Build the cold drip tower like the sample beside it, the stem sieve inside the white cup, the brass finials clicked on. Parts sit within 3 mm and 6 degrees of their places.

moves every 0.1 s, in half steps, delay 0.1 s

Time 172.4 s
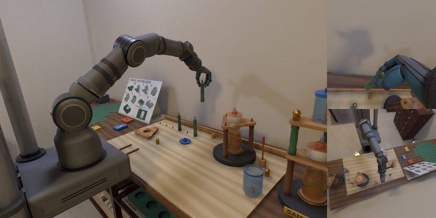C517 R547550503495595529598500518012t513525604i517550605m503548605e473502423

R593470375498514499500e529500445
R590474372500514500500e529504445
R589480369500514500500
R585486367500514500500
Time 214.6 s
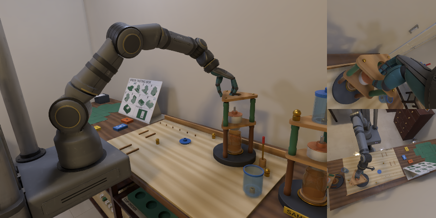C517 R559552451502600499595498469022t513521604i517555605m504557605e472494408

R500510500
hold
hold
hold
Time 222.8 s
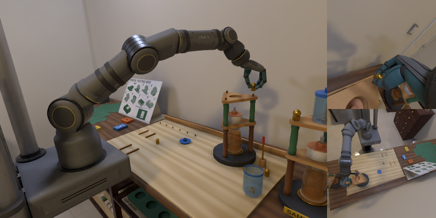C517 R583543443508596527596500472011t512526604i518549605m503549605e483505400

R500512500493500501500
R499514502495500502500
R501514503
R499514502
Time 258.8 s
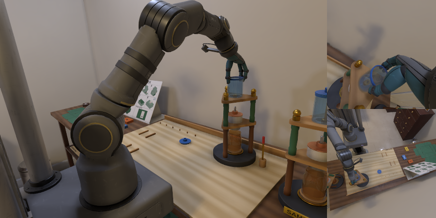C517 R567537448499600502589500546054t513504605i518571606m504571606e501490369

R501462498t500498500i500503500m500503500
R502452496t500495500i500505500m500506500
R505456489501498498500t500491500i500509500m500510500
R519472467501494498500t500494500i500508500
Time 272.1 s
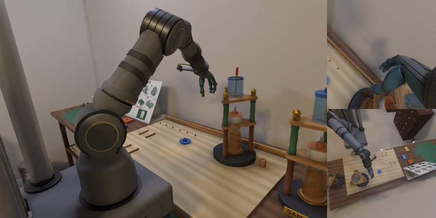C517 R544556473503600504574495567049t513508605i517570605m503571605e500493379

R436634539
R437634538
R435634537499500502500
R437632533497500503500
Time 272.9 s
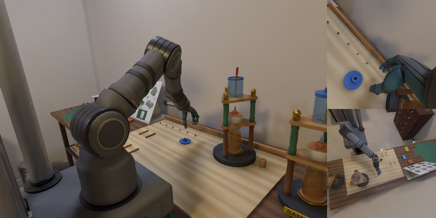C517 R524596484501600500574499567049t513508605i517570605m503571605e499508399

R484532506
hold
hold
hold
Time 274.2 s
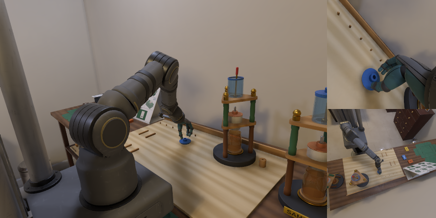C517 R518612488500600500574500567033t513516605i517561605m503561605e497517406

R499516502t500505500i500495500m500495500
Rt500506500i500495500m500495500
Rt500506500i500495500m500495500
Rt500505500i500495500m500495500
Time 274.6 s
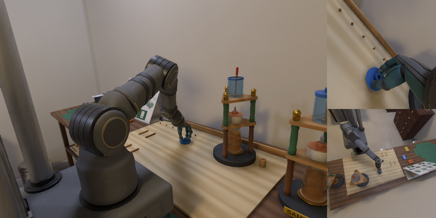C517 R518615489500600500574500567021t513522605i517555605m503555605e497520407

Rt500501500m500495500
Rt500504498i500498499m500499499
Rt500509498i500496499m500499499
Rt501514496i500494498m500498498
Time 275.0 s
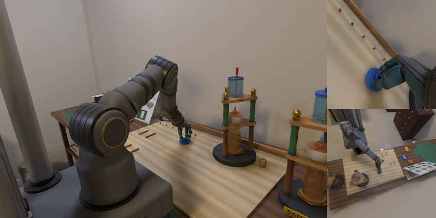C517 R518615489500600500574500567016t513523605i517552606m503552606e497520407

R501496498
R501478498i500492497m501495498
R501454498
R507418494500504500500t500511497
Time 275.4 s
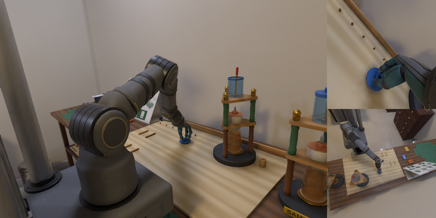C517 R518615489500600500574500567014t513526604i518552605m503553605e497519407

R516388489500506500500i499493498
R528368482500508500500e509432451
R538360478500508500500
R548362471500508500500
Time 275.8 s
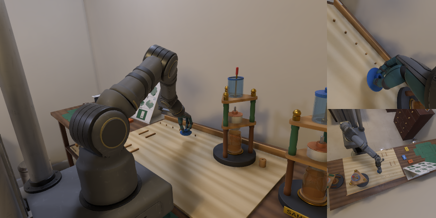C517 R519603488500600500575500566013t513526604i518551605m504553605e497510402

R555364465500508500500
R561368462500508500500
R566368461500508500500
R568370460499508502500
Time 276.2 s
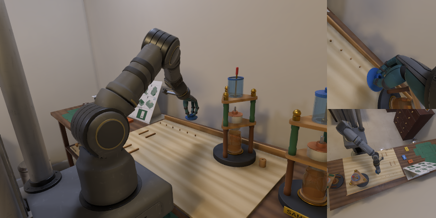C517 R526581484500600501578499562013t513526604i518551605m504553605e498501393

R568370460499508502500e506472452
R568370460500508500500e506478457
R566370461500508500500
R564370461498508499500
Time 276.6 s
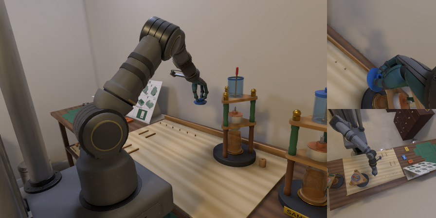C517 R538559477500600500581500558013t513526604i518551605m504553605e499495385

R563370458498508499500
R563370456500508500500
R562370453500508500500
R563374447500508500500
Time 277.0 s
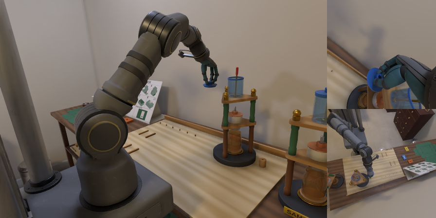C517 R548538471500600500584500555013t513526604i518551605m504553605e499493382

R566380442500508500500
R573394430500508500500
R579410421500508500500t502511497
R579434417500508500500
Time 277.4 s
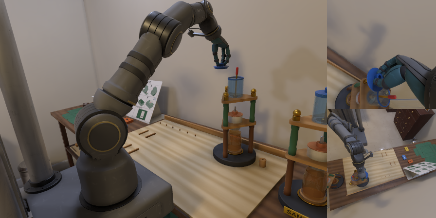C517 R558519463500600500586500551013t513526604i518551605m504553605e499494382

R573456421500508500500
R557478436
R541490453500504500500
R524496471
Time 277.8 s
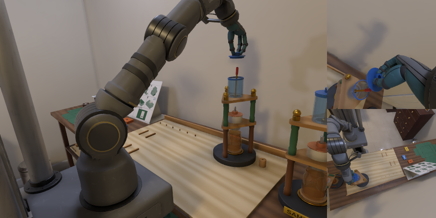C517 R570511451500600500588500548013t514526605i518551605m504552605e502496381

hold
R505500494498502499500
R503500499
hold
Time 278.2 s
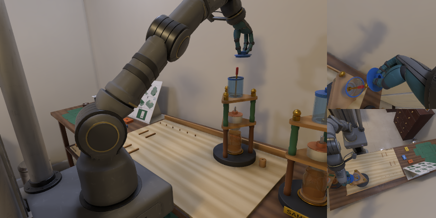C517 R573510447500600500588500547013t514526605i518551605m504552605e503496380

R500500500500500500500
hold
Rt499511497
hold
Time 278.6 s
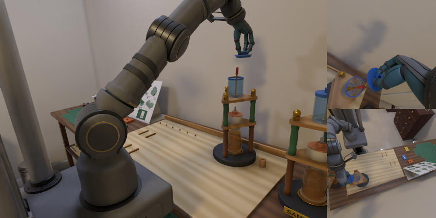C517 R573510448500600500589500546013t514526605i518551605m504552605e503496380

R500500500
R494508499
R486518498e496478465
R478530495499500497500e489468451
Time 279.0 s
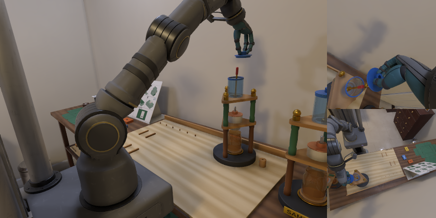C517 R573511448500600500589500546013t513526605i518551605m504552605e503496380

R472536494
R474534495497500497500
R478528495
hold
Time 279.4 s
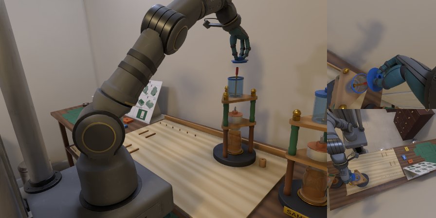C517 R570515447501600499589499546013t513526605i518551605m504553605e501491373

hold
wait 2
R500500500
hold
hold
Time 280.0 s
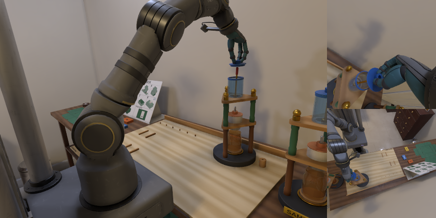C517 R568518447502600498589499546013t513526605i518551605m504553605e500490371

R500504500
R500510500
R501514498
R500514500
R499514502499500497500
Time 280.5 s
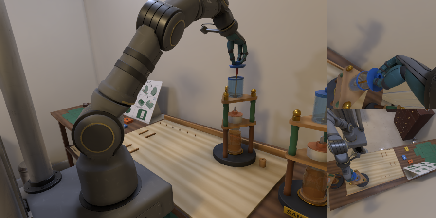C517 R568520447502600498589499546013t513526605i518551605m504553605e500489371

R498514504500500496500
R498514505
R498512505500500496500
R497512507498500495500
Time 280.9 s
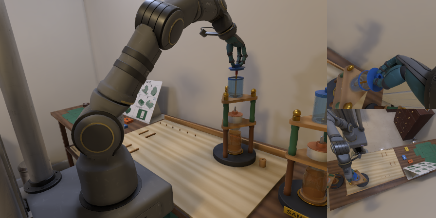C517 R567522447503600498589498546013t513526605i518551605m504553605e499489370

R497512507499500493500t501511497
R497514507499500493500
R498514505501500494500
R500514504500500496500
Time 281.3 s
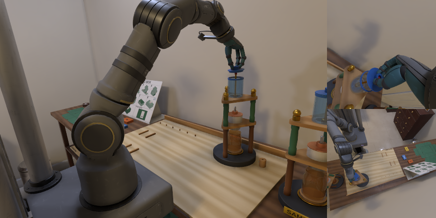C517 R567524448507600498588495546013t514526605i518551605m504552605e498488370

R502514501500500496500
R502516501500500496500
R501516498
R501516498
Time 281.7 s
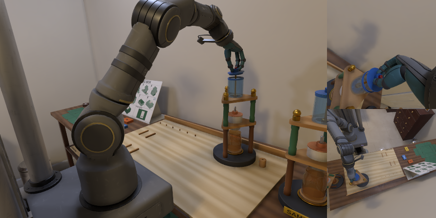C517 R567526449509600498588493546013t514526605i518551605m504552605e497488370

R501512498
R500510500
R500508500
R498508499
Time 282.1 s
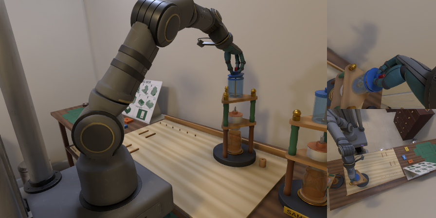C517 R567528449510599498588492546013t514526605i518551605m504552605e497487370

R498508499499500502500
R500506500500500504500
R503508499500500509500
R505508498502500514500
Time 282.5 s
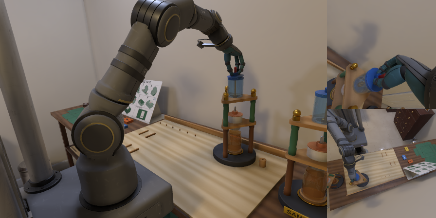C517 R566530449509600497588493546013t514526605i518551605m504552605e497487370

R507508499502500514500
R505506498
hold
hold
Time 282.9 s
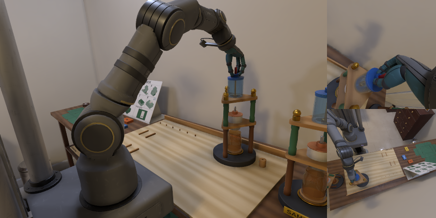C517 R567531449503600498589498546013t514526605i518551605m504552605e500489370

hold
hold
hold
Rt501508498i500496499m500496499
Rt500502500i500499500m500499500
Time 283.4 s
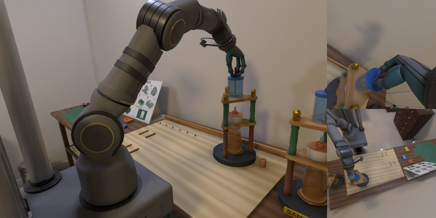C517 R567531449502600498589499546013t514526605i518551605m504552605e500489370

R502498501t500499500i500501500m500501500
R502494501t500499500i500501500m500502500
R500476500t500498500i500502500m500502500
R500456500t500498500i500503500m500503500
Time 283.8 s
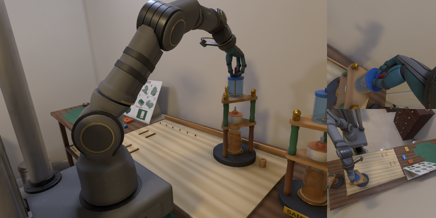C517 R567531449502600498589499546017t514524605i518552605m504554605e500489370

R498440499t500494500i500507500m500506500
R501434498t500490500i500512500m500511500
R507444490t499485500i500516500m500515500
R516458474t499484500i500516500m500515500
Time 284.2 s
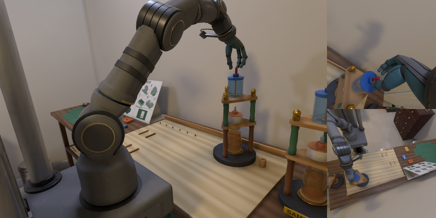C517 R567523449502600498589499546029t514518605i518559605m503560606e499490372

R532478444i500511500e505496469
R546492413
R554502399
R550508402
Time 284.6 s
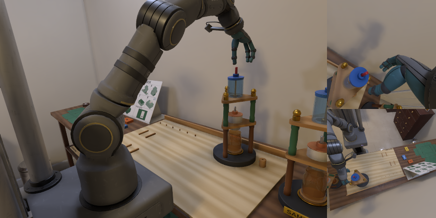C517 R572518440502600498589499546059t512503605i518575606m503575606e500489369

R540510421
R528508442
R516506465
hold
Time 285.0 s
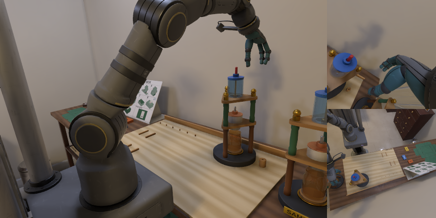C517 R578520428502600499589499546060t512502605i518575606m503575606e500488361

hold
hold
hold
hold
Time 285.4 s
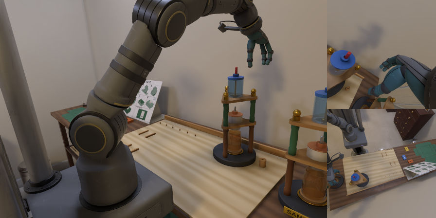C517 R579520427502600498589499546060t512502605i518575606m503575606e499487360

hold
hold
hold
hold
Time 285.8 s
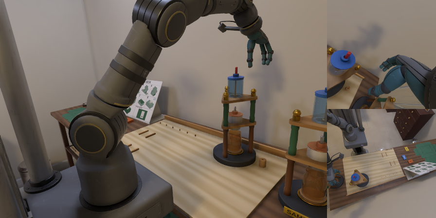C517 R579520427502600498589499546060t512502605i518575606m503575606e499487360

hold
hold
hold
hold
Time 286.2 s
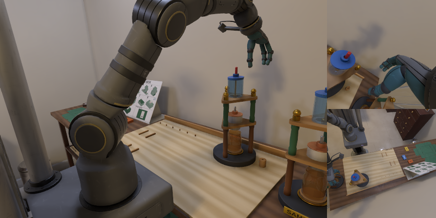C517 R579520427502600498589499546060t512502605i518575606m503575606e499487360

done
